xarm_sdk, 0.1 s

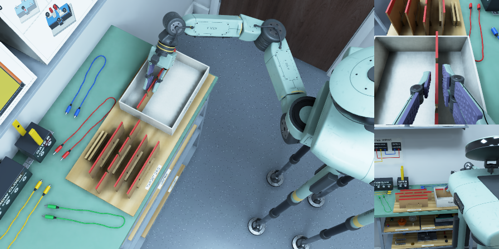R 770 44 92, 4 67 -74, 100 -6 -1, 20. Base. Camera 414 674 1489, 11 -36 -93, -91 -41 5
arm.set_servo_cartesian([769.6, 44.5, 91.7, -179.5, -42.0, 86.0])
arm.set_gripper_position(141)
base.move(0.0, 0.0, 0.0)

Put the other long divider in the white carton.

arm.set_servo_cartesian([769.6, 44.4, 101.7, -179.5, -42.0, 86.0])
base.move(-0.1, 0.2, 0.0)
